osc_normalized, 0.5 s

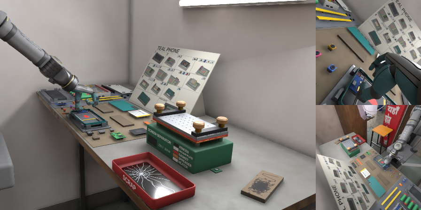R 467 91 30, 15 0 -99, 99 0 15, 22, tips 14 15 91, 14 63 92, 5 37 61. Base. Camera 98 -946 353, 53 80 -26, 84 -54 4

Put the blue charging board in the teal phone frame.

[-0.058, 0.014, -0.002, 0.001, 0.096, 0.029, 0.61, 0.005, 0.042, 0.000, 0.003, -0.030, 0.000, 0.000, -0.001, 0.007, 0.000, 0.000, 0.000]
